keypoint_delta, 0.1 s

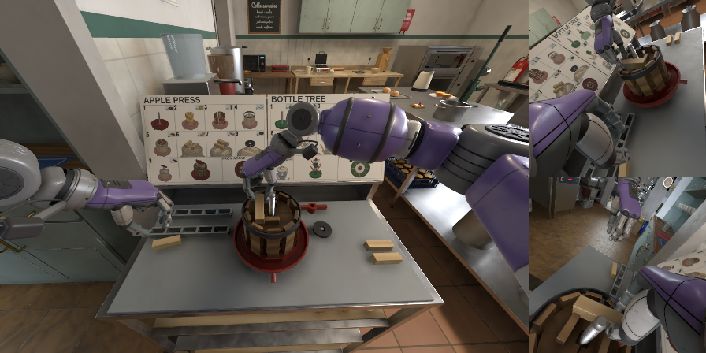R -16 331 337, 1 100 -9, -100 1 -2, 9, tips 15 29 124, 15 60 126, 7 45 63, -10 43 56. L -239 320 235, 0 100 0, -68 0 -73, 22, tips 15 -28 125, 24 -65 125, 7 -66 125, -10 -40 66. Base. Head -12 38. Camera 517, 0 61 79, 100 0 0

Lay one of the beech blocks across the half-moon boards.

R500506500491499500508499500t502517495i503485494m500500500r500500500 L500500500497500497503500503t500500499i500500500m500500500r500500500 B500500500 E500500
